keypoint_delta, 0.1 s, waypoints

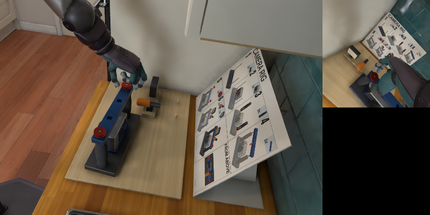R -54 477 612, 0 100 0, 100 -1 7, 39, tips 15 20 124, 24 74 125, 6 74 125, -10 40 66, -21 39 60. Camera 643, 7 68 73, 99 -10 0

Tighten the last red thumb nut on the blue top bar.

R500501500503499500494499498t500502500i500497500m500497500r500500499l499500500
